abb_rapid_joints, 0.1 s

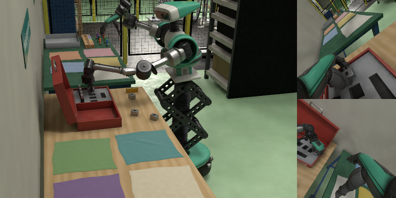R joints 111 29 -62 102 -108 109 -115, 480 -50 375, 0 0 -100, 100 0 0, 96, tips 15 -12 123, 21 106 124, 4 106 125, -13 107 122, -28 104 102. L joints 76 21 -47 45 86 -85 -71, 635 138 65, 0 0 -100, -8 100 0, 25, tips 16 -26 124, 24 -65 126, 7 -65 125, -10 -43 56, -22 -42 51. Torso joints 228. Base. Camera 697 2283 951, -19 -89 -41, -98 19 2
T_ROB_R: MoveAbsJ [111.0,28.6,-61.9,102.4,-108.3,109.1,-114.6], vmax, fine, tool0;
T_ROB_R: g_MoveTo 96.0;
T_ROB_R: Set_thumb [14.9,-12.0,123.1];
T_ROB_R: Set_index [21.1,105.6,124.2];
T_ROB_R: Set_middle [3.9,106.3,125.3];
T_ROB_R: Set_ring [-12.6,106.7,121.6];
T_ROB_R: Set_little [-28.2,104.3,102.2];
T_ROB_L: MoveAbsJ [75.9,20.5,-47.4,45.5,86.1,-84.9,-70.5], vmax, fine, tool0;
T_ROB_L: g_MoveTo 24.7;
T_ROB_L: Set_thumb [16.0,-25.7,124.4];
T_ROB_L: Set_index [24.2,-65.4,125.7];
T_ROB_L: Set_middle [6.5,-65.4,125.4];
T_ROB_L: Set_ring [-10.2,-42.7,55.7];
T_ROB_L: Set_little [-21.9,-41.9,50.8];
Set_torso [228.0];
Set_base [0.0,0.0,0.0];

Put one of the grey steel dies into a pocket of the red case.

T_ROB_R: MoveAbsJ [111.0,28.6,-61.9,102.4,-108.3,109.2,-114.5], vmax, fine, tool0;
T_ROB_L: MoveAbsJ [75.4,20.6,-47.3,45.8,86.0,-84.6,-70.6], vmax, fine, tool0;
T_ROB_L: g_MoveTo 9.8;
T_ROB_L: Set_thumb [18.5,-46.8,118.3];
T_ROB_L: Set_index [22.6,-54.5,122.6];
T_ROB_L: Set_middle [5.5,-55.5,122.1];
T_ROB_L: Set_ring [-10.6,-42.2,56.2];
T_ROB_L: Set_little [-21.5,-41.9,50.8];
